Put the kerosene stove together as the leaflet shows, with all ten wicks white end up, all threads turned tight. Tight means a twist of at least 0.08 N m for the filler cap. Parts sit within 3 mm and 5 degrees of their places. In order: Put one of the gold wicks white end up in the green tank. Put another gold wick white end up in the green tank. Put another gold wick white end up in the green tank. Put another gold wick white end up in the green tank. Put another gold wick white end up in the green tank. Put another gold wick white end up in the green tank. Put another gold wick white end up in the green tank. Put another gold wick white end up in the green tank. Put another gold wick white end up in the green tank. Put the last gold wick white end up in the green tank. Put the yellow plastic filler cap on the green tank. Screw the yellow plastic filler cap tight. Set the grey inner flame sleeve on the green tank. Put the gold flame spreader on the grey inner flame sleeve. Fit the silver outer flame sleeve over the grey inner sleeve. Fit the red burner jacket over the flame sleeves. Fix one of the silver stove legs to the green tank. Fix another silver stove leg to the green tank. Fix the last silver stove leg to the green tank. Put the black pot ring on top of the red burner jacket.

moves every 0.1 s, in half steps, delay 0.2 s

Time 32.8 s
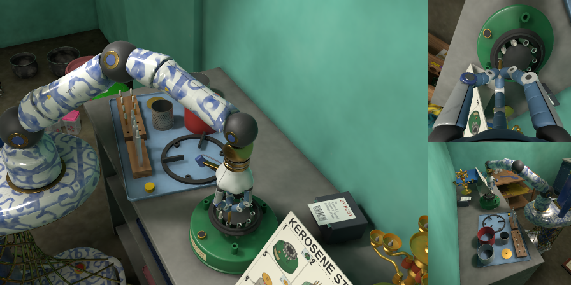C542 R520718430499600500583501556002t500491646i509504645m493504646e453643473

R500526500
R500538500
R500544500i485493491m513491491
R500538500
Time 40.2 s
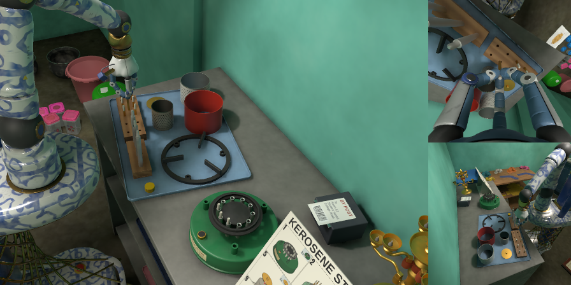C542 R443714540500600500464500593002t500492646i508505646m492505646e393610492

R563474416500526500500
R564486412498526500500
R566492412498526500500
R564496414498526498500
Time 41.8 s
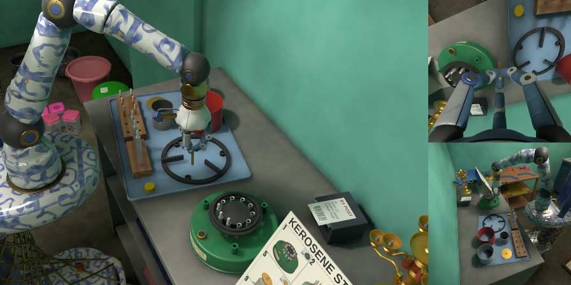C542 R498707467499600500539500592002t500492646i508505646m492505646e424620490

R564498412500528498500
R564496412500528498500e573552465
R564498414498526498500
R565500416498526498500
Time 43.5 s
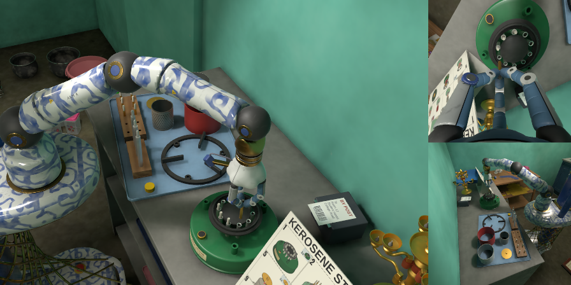C542 R527712429500600500571500570002t500492646i508505646m492505646e456646469

R500504500
R498510498
R498514498
R500514498502502498500
R500516498
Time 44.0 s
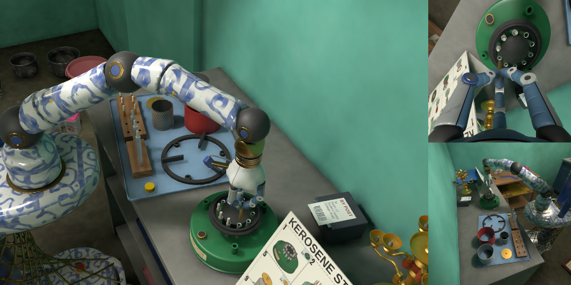C542 R526714429500600500571500570002t500492646i508505646m492505646e456647469

R498518498
R500518500
R500516500
R500516500e507510505
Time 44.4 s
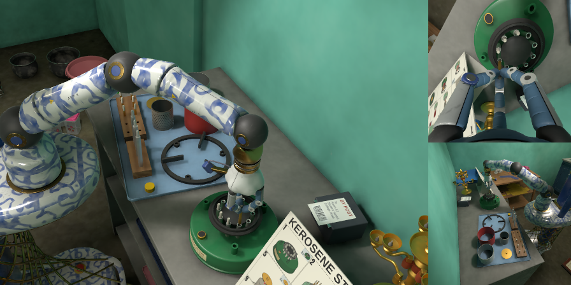C542 R526718429501600501572499570002t500492646i508505646m492505646e456647469

R500522500
R500530500
R500540500
R500544500
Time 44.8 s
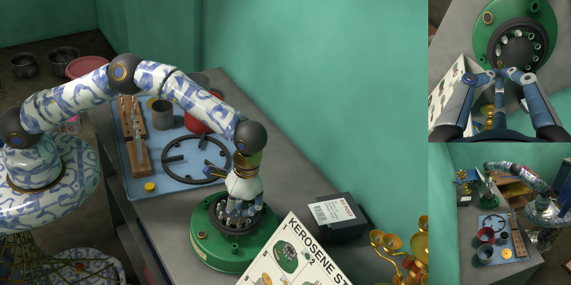C542 R526723429501600501572499570002t500492646i508505646m492505646e457649470

R500534500
R498522500t500507497i491494495m509495495
R498512500t500501500i499499500m501499500
Rt500499500i501500500m499500500
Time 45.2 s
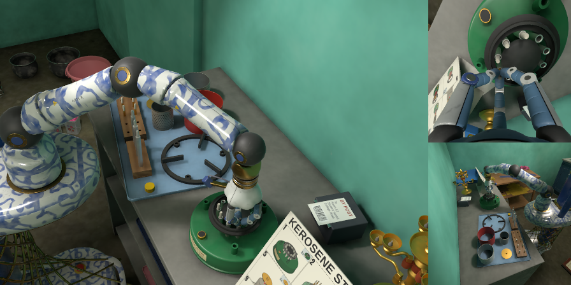C542 R526730429501600501572499570002t500492646i508505646m492505646e458651470

R502500500t500499499i501501499m499501499
Rt500498499i501501499m499501499
R500500500t500498500i502501500m498501500
Rt500494500i505503500m495503500
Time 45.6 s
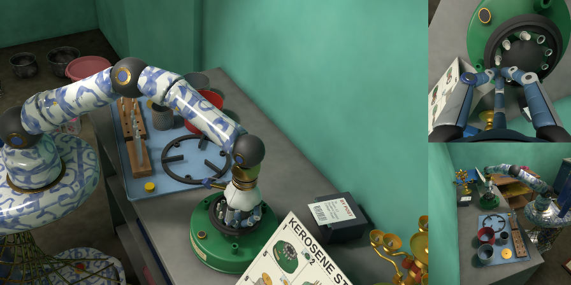C542 R527731429501600501572499570006t500490646i510506646m490506646e459651470

Ri504502500m496502500
Rm498501500
hold
R500486500
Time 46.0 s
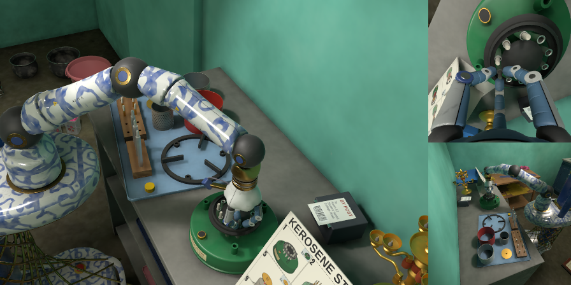C542 R526731429501600501572499570016t500484646i514508646m486508646e459651470

R500468500
R495456507
R489454515500498502500
R475462538
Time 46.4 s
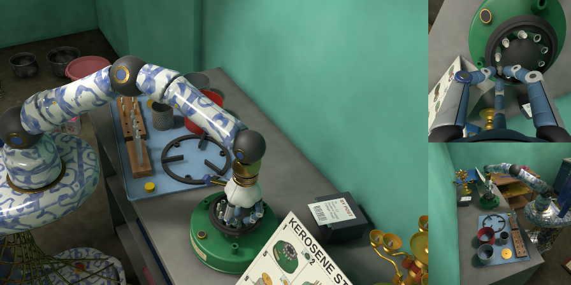C542 R526725429501600501572499570016t500484646i514508646m486508646e457649470

R462472564500496500500e463450558
R449482583500494500500e452446571
R444492590e446448567
R442498592500496502500e441452560
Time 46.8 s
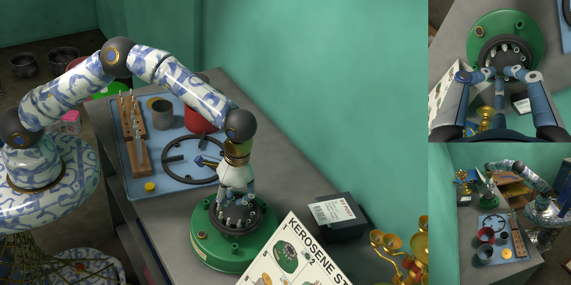C542 R518719442501600501569499572016t500484646i514508646m486508646e449639481

R442498592500494502500e438456552
R442500594500494502500e438460546
R444500591500496502500e438464542
R444500591500496502500e439468536
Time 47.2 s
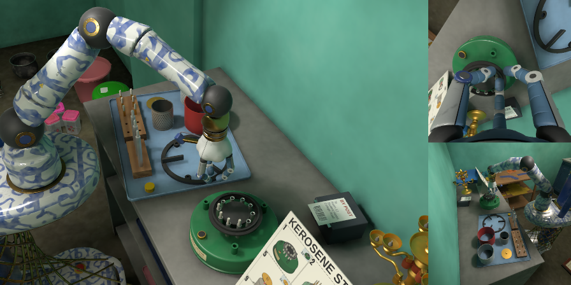C542 R506719462501600501567499574016t500484646i514508646m486508646e435628493

R444500591500494502500e438472530
R444500591500494502500e438474524
R444500591500496502500e440476520
R442500592500496502500e441480515
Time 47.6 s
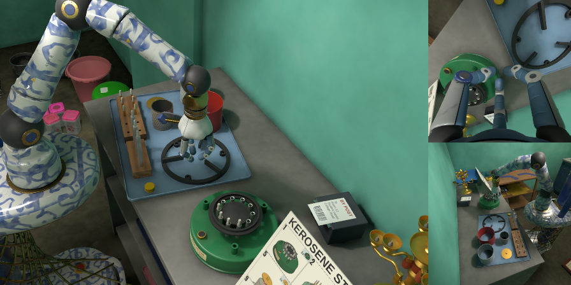C542 R493719482500600500564500577016t500484646i514508646m486508646e421622500

R442500592500494502500e445482513
R444500591500494502500e449484511
R444500591502494500500e453488510
R444500591
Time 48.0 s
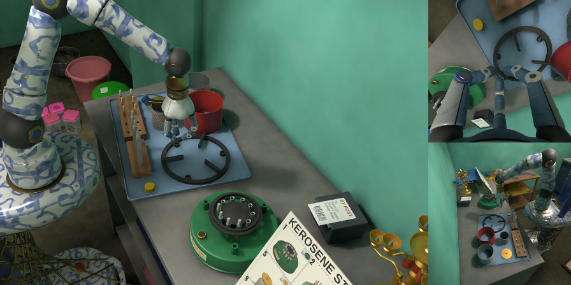C542 R480719502500600500561500579016t500484646i514508646m486508646e409617503

R442500592500496502500
R444500591500494502500
R444500591500494500500
R444500591502494500500
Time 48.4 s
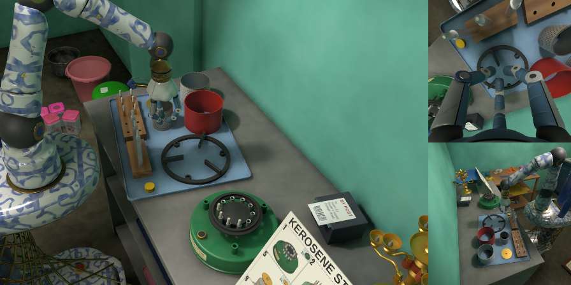C542 R468719522500600500558500581016t500484646i514508646m486508646e400616505

R442502592502494502500e470508525
R444506591500496502500
R444512591500496500500
R446518589502494500500
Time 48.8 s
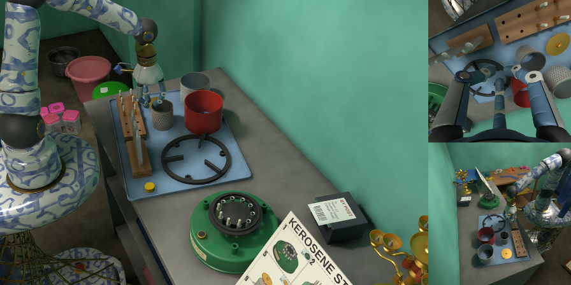C542 R454720545500600499555501584016t500484646i514508646m486508646e392617510

R448526587
R455542574500496502500
R463556560e488534549
R477554536502498500500e492530539
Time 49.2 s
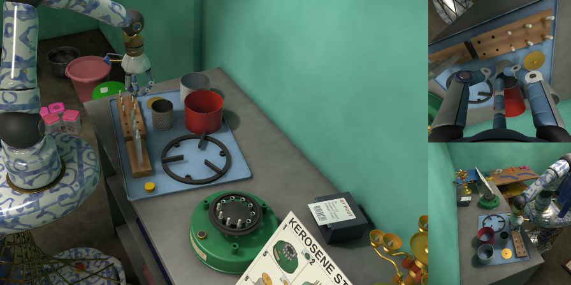C542 R443726561500600499552501585016t500484646i514508646m486508646e389622518

R491542513
R498524500
R500510498
R500502500
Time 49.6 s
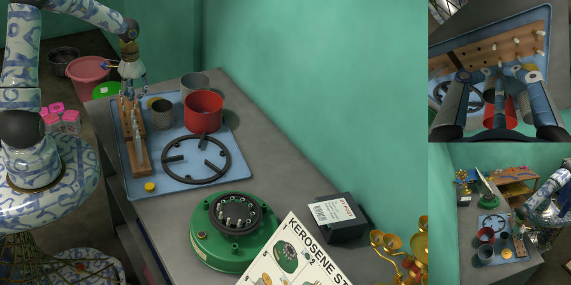C542 R440735566500600500551500586016t500484646i514508646m486508646e388627524

hold
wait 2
R500510500
R500522500
R500530502
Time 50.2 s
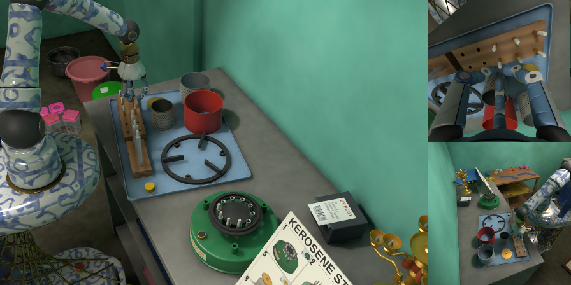C542 R440736566500600500551500586016t500484646i514508646m486508646e388627525

R500532502t500502500i498499500m502499500
R500528500t500504500i496498500m503498500
R500520500i496498500m504498500
R500512498t500504500i496498500m504498500
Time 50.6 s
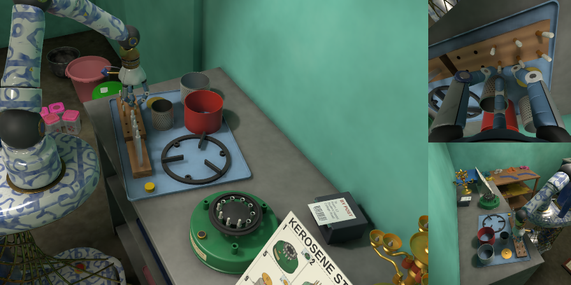C542 R440743566500600500551500586014t500485646i513507646m487508646e389630528

Rt500504500i496498500m504498500
Rt500504500i496498500m504498500
R500494500t500500501i498499500m502499500
R500476500t500504498i494496496m506497496
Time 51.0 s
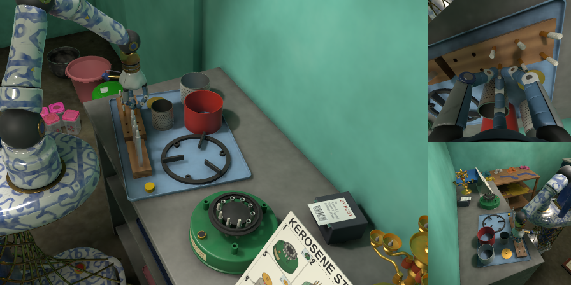C542 R440745566500600500551500586005t500489646i509505647m491506647e390631528

R500458498t500509495i488493492m512493492
R507446489500502500500t500513492i484491488m516491489
R518444476500506500500t500512493i485491490m515491490e493476472
R537450446500514500500
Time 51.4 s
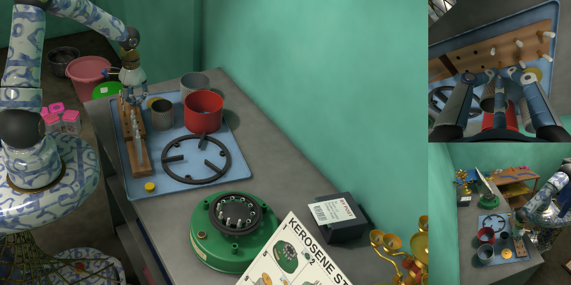C542 R440739566500600500551500586002t500491646i508504646m492505646e389627524

R555460419500522500500t500511494
R567470401498526500500
R571476397498528500500e529484471
R571480395498530500500e530490477
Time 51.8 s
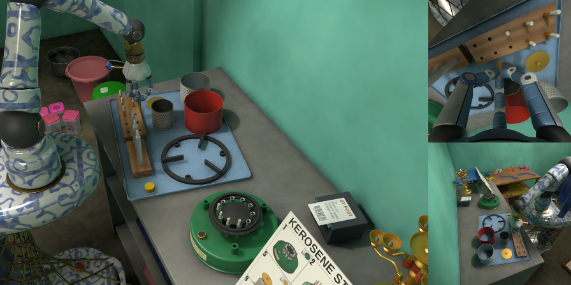C542 R450729552500600501562499579002t500491646i508504646m492505646e392621516

R571480395498530500500e534492479
R573480395498528500500e536496481
R573480395500528500500e541500484
R571480395500528498500e543504488
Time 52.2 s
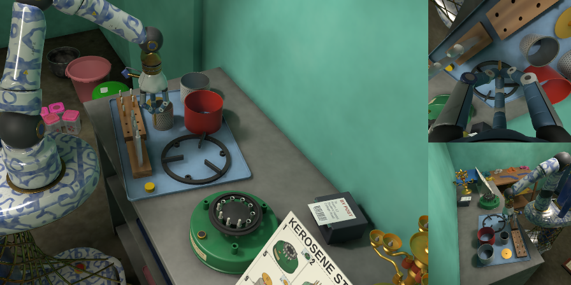C542 R466724530499600500577500563002t500491646i508504646m492505646e400619511

R571480397498528498500
R571480397498530500500
R571480397498528500500
R571480395498528498500
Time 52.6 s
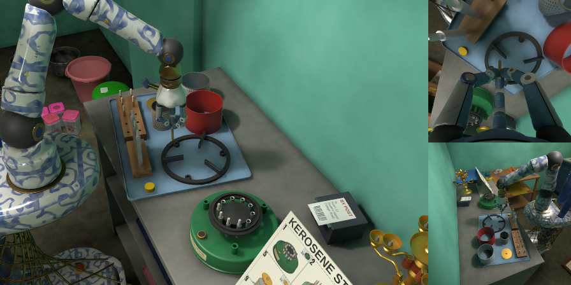C542 R482720507500600501589500545002t500491646i508504646m492505646e411621508

R571480397500528498500e567528486
R571482397500528498500
R573482397498528500500
R571480395500530500500
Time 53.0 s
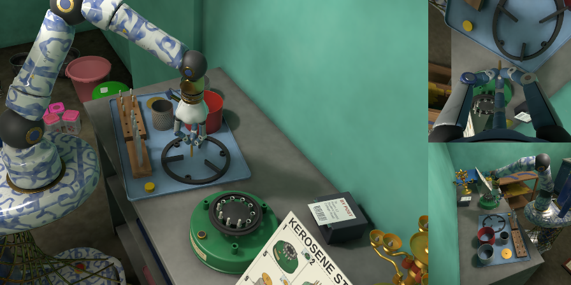C542 R497715484499600501597500525002t500491646i508504646m492505646e426626504

R571480395500530498500
R571480395498528498500e575548447
R571482397500528498500e575554437
R573482397500528498500e571558419
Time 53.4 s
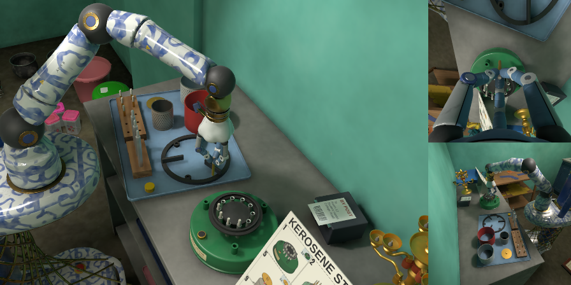C542 R513711461499600500600501503002t500491646i508504646m492505646e443636493

R571484397500528498500e565566402
R558496414500524498500
R544508438500518498500
R525516466
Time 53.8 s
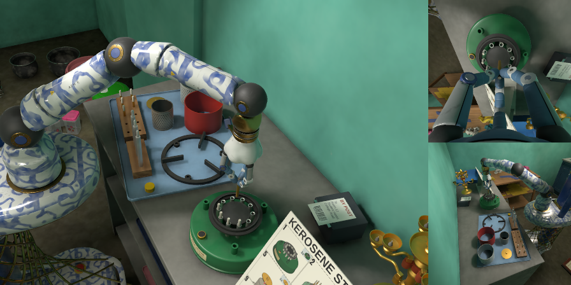C542 R530708437499600500598501480002t500491646i508504646m492505646e458650473

R509522487
R502516500
R500506502i485493491m514491491
R500502500
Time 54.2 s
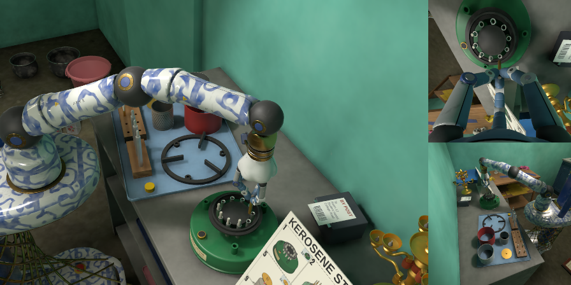C542 R533711432499600501597501477002t500491646i508504646m492505646e461655467

hold
R500500502
hold
hold
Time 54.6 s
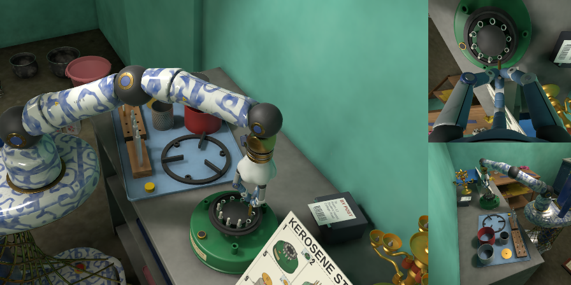C542 R533712432500600500597500477002t500491646i508504646m492505646e460655468

hold
R500506500498502498500
R500514500
R498516500
R498516498
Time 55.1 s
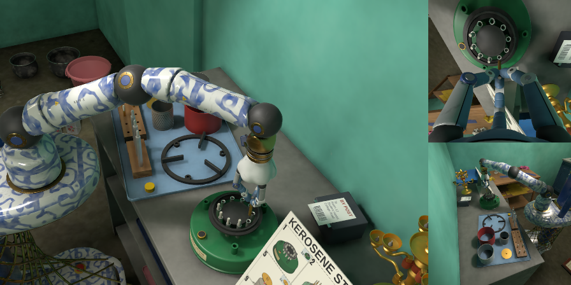C542 R533713433501600499597499476002t500491646i508504646m492505646e460655469

R500516500
R500516500
R500516500
R500514500
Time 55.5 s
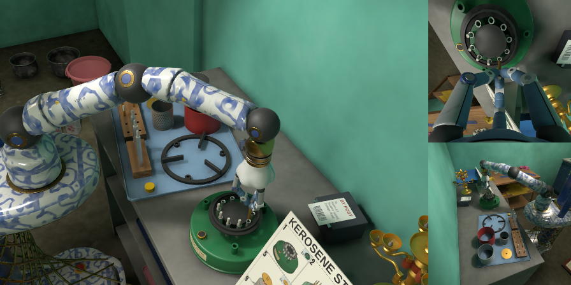C542 R533717433500600499597499476002t500491646i508504646m492505646e461655470

R500520500
R500526500
R500536500
R500544500
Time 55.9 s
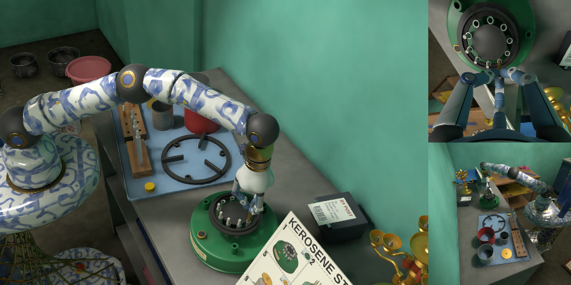C542 R533721432500600499597500476002t500491646i508504646m492505646e461656471

R498540500
R500528500t500508495i489495494m511493493e503514512
R500514500t500503499i496498498m504497498
R500506500t500499500i501500500m499500500
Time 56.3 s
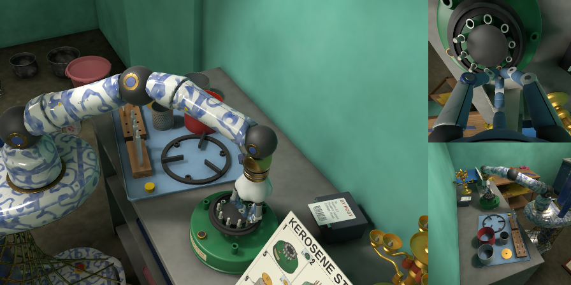C542 R533729433500600500597500476002t500491646i508504646m492505646e462659473

Rt500499500i501501500m499501500
Rt500498500i501501500m499501500
Rt500498499i502501499m498501499
Rt500496499i503502499m497502499
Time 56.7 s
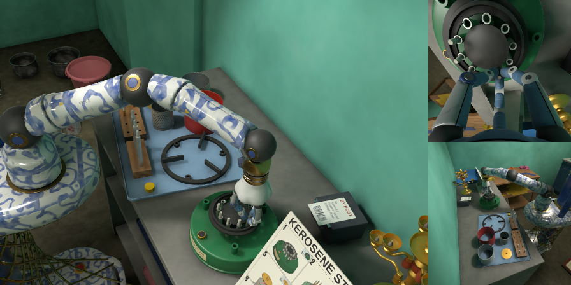C542 R533731432500600500597499476006t500489646i510505646m490506646e463660473

Rt500497500i503502500m497502500
R500496500t500497501i503502501m497502501
R500482500
R498464502
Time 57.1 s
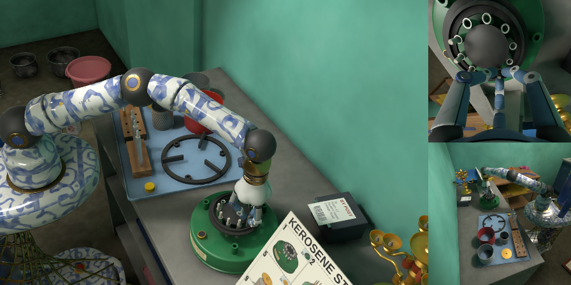C542 R533730432500600499597499476013t500485646i513507646m487507646e462660473

R493456507500496500500i501501500
R486454517500492500500t500499500
R470462541500482500500
R452470563500474500500
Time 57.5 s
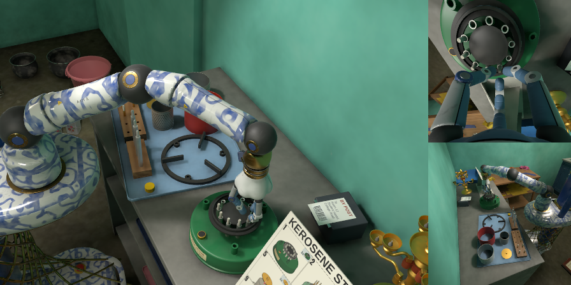C542 R532723434501600499597499478015t500484646i514508646m486508646e460655474

R439480578500468500500
R435490582500464500500e439438574
R435494584500464500500e436444566
R434496586500464502500e431448555
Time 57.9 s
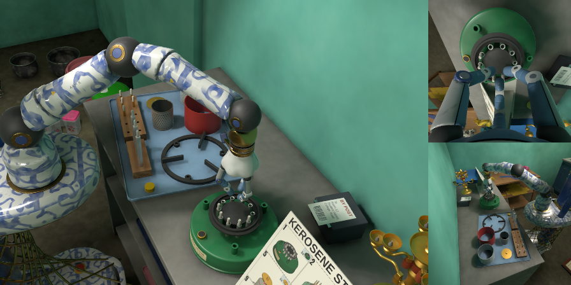C542 R521718447502600500600498498016t500483646i514508646m486508646e449640489

R434496586500462502500e428450543
R433496584500462502500e427452535
R433494584500464502500e426456527
R435496584500464502500
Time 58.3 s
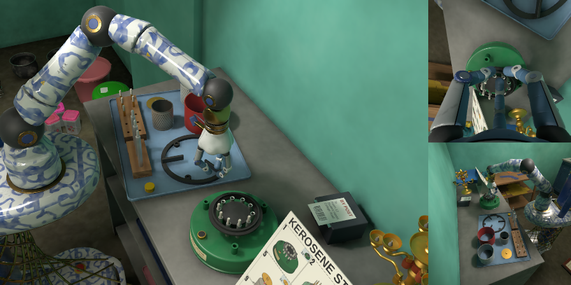C542 R507717466503600500597497526016t500483646i514508646m486508646e433629499

R435496584500464500500
R436496586500464500500
R433494584500464502500
R435494584500464502500e437474496
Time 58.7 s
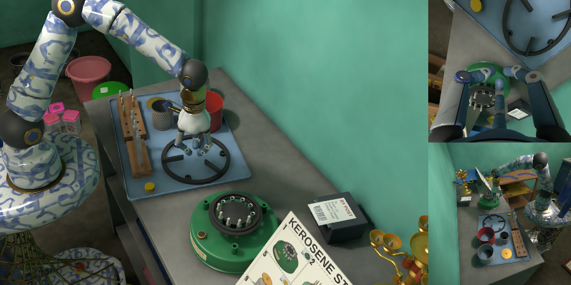C542 R492716484503600500586497551016t500483646i514508646m486508646e416620501

R435496584500464502500e441478493
R435496584500464500500e447480487
R435496584500464500500
R435496584500464502500
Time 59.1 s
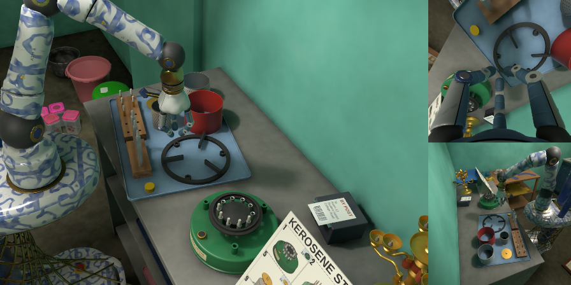C542 R478715503503600501569497573016t500483646i514508646m486508646e402614499

R435496584500464502500
R435496584502464502500
R433496584502464500500
R435496584502464500500
